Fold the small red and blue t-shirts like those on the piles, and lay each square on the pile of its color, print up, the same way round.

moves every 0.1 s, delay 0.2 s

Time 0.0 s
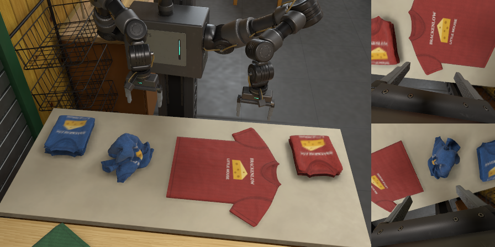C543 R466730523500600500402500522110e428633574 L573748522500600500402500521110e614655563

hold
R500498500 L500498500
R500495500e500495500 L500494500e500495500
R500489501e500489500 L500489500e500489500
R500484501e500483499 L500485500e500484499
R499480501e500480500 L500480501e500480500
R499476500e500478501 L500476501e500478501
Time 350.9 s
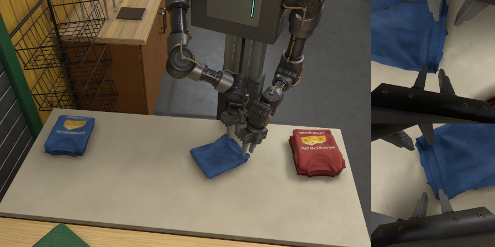C543 R559789538500599489410495456027e501698545 L571789512488599494589514544028e617737583

R506490500499500498500 L507490501
R502486499499500499500 L503486499499500501500
R500484498498500499500 L501484498
R501484497 L501484497500500501500
R500484496 L500484496
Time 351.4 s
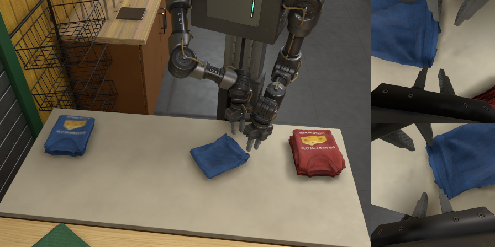C543 R562783538503599487410497456027e502696544 L574783513486599493589516544028e614736587

R500484496499500500500e500489493 L499484497
R500486497e499490494 L499485497
R499488497e499492495 L499488497499500501500
R500491498e499494497 L499491497
R500494499e499496498 L500494499500500500500
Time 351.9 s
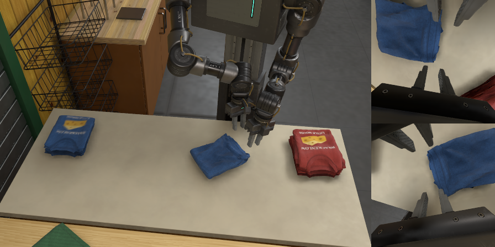C543 R562775536504599485410497456027e501692541 L574775511485599492588517543028e610736586

R500497499499500499500e499498499
L500499499
R500500500500500500500
hold
R500500500500500500503 L500500501
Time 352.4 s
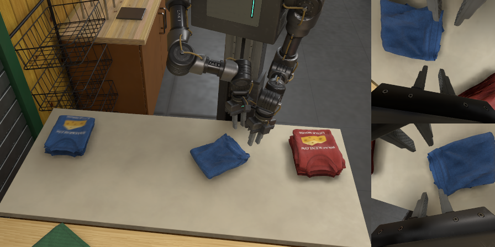C543 R562774536504599485410497456027e501691540 L574774510485599492588517543028e610736585

R496499497
R489498492501500499505
R481497486502500498500
R475498482503500498504
R471498478503500498500
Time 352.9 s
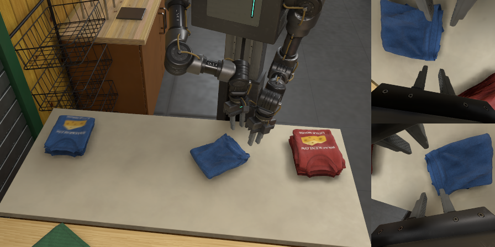C543 R558773532505599486410499456032e495689539 L574774511485599492588517543028e610736586

R468498475504500497504
R467499474504500497500
R467500474504500497500
R467502474504500497500
R467505474505500498500e482490500
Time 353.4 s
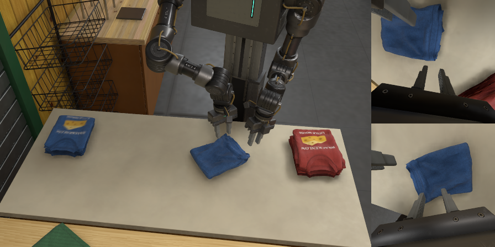C543 R541773519510599493411506456040e478686540 L574774511485599492588517543028e610736586

R468509475506500498500
R469513475506499498500
R473515478506499498500
R478514483505500498500
R484511488503500499500
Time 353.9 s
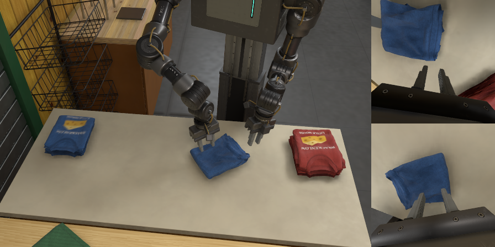C543 R524778506514599504411515456040e474683540 L574774511485599492588517543028e610736586

R488508491
R494504495500500500500
hold
hold
R500503500
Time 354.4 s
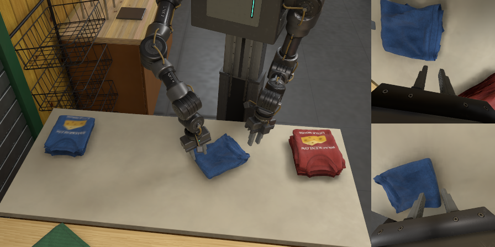C543 R519782502516598507412517457040e476684539 L574774511485599492588517543028e610736586

R500507500
R500512500
R500515501
R500518501
R499519501
R500517500
